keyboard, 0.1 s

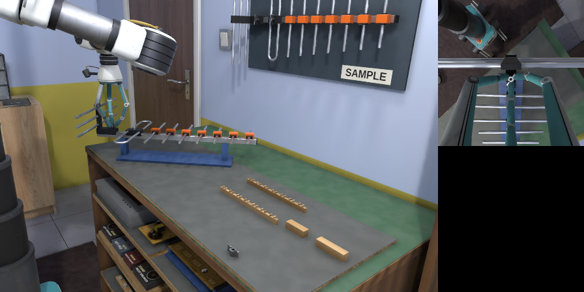R -366 326 1206, -2 100 0, 59 1 80, 9, tips 0 -11 199, 10 6 199, -8 5 199. Base. Camera 453, 1 32 95, 100 -2 0

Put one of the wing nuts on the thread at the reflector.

> z3 thumb -1 -8 2 index 9 7 3 middle -6 4 1
